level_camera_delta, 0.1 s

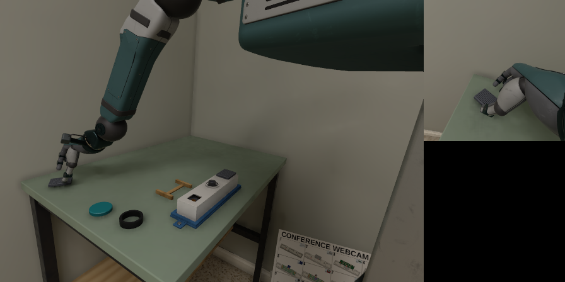R -425 292 592, -41 90 -15, -68 -19 71, 36, tips 15 12 125, 15 82 125, 6 44 74. Base. Camera 1133, 2 26 96, 100 -8 0

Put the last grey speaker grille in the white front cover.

R497502501486511504501t500500500i500500500m500500500 B500500500
